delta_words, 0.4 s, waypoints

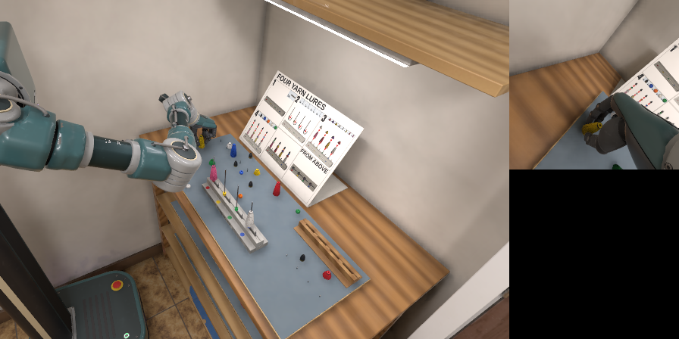R -129 710 951, 1 100 0, 66 0 75, 14, tips 15 28 125, 24 57 126, 6 58 125, -10 40 66, -21 39 59. Camera 750, 6 66 75, 100 -10 0

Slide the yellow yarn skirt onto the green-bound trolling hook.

R right 1 up 3 near 2 close 14t501507499i499496499m500498500r500501499l500500498
